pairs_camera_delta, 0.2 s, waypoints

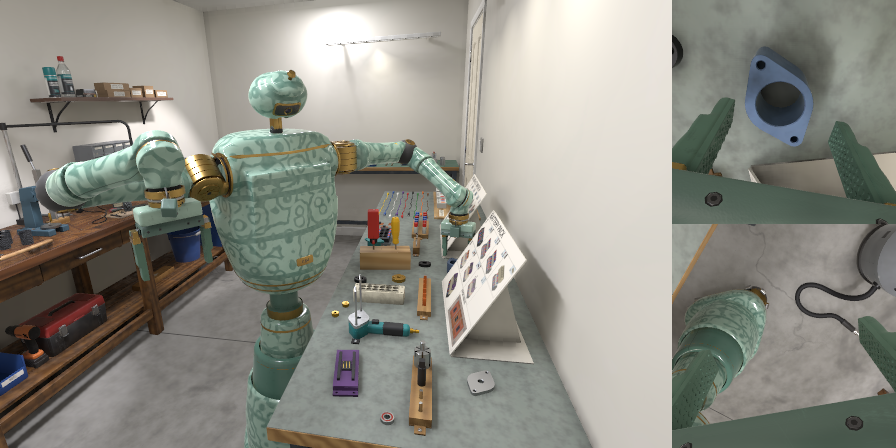R -307 78 766, 4 95 30, -78 22 -59, 110. L 436 109 1420, 5 96 29, 85 11 -51, 74. Base. Camera 613, -4 -95 -29

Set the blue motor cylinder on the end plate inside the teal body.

L: position x=-1 y=+5 z=+2 | base forward=+0 left=+0 turn_left=+0.0
